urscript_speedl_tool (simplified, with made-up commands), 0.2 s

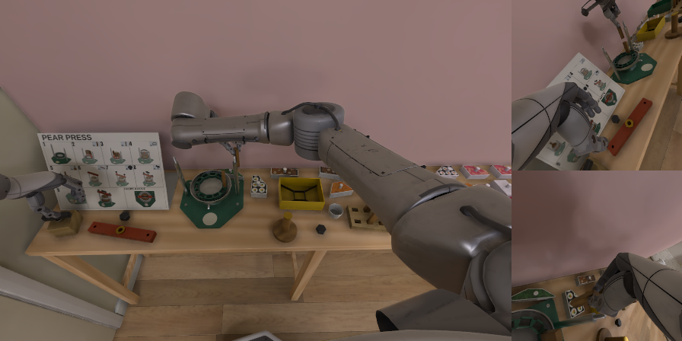R -67 535 574, 18 98 -11, 79 -7 60, 0, tips 16 38 134, 18 59 135, 7 49 68, -11 47 60. L -528 541 348, 0 100 0, -48 0 -87, 48, tips 13 -18 134, 24 -83 136, 6 -83 135, -11 -84 131. Base. Head -15 48. Camera 1598, 0 75 67, 100 0 0

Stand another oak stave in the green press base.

right: speedl(in_tool([0.091, -0.172, 0.056, 0.07, -0.04, 0.29]), a=5)
right: rq_move(255)
right: set_thumb([0.000, 0.000, 0.000])
right: set_index([0.000, 0.000, 0.000])
right: set_middle([0.000, 0.000, 0.000])
right: set_ring([0.000, 0.000, 0.000])
left: speedl(in_tool([0.000, 0.000, 0.000, 0.00, 0.00, 0.00]), a=5)
left: rq_move(136)
left: set_thumb([0.000, 0.000, 0.000])
left: set_index([0.000, 0.000, 0.000])
left: set_middle([0.000, 0.000, 0.000])
left: set_ring([0.000, 0.000, 0.000])
set_base([0.000, 0.000, 0.00])
set_head([0.00, 0.00])
